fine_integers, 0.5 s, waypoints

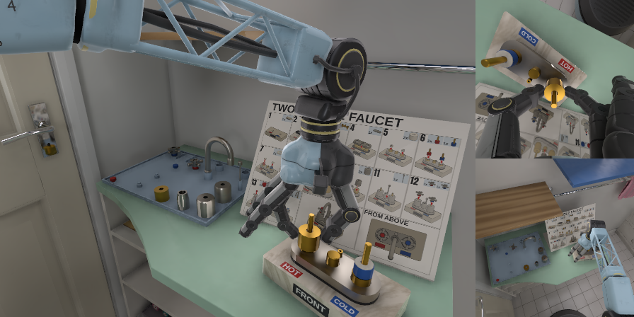R 662 -234 923, -2 -1 -100, -39 92 0, 34, tips 0 -30 175, 30 110 169, 0 27 178, -30 112 167. Camera 249 -393 1250, 72 56 -40, 61 -79 -1
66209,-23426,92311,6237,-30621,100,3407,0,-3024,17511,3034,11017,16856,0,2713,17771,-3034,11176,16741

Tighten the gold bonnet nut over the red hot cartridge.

66188,-23492,92287,-7077,-30428,-32,1956,0,-2260,17317,3034,10360,17228,0,1489,17443,-3034,10010,17394
